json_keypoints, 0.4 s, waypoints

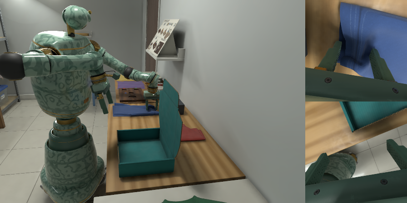R 427 -282 200, 25 5 -97, 21 -98 0, 110. L 555 141 26, 0 1 -100, -93 -37 0, 54. Base. Camera 780 -1086 572, -16 91 -37, 98 19 4
{"right": {"points": [396.8, -288.3, 316.6, 413.1, -218.5, 200.4, 439.9, -345.6, 200.5]}, "left": {"points": [555.2, 140.7, 145.9, 520.5, 127.6, 25.9, 589.4, 155.3, 25.9]}, "base": [0.0, 0.0, 0.000]}

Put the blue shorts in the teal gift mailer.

{"right": {"points": [397.7, -287.8, 316.5, 412.9, -218.3, 200.0, 440.4, -345.3, 200.4]}, "left": {"points": [565.8, 145.3, 147.5, 525.7, 129.8, 27.4, 605.5, 162.5, 27.5]}, "base": [-0.1, 0.3, 0.000]}
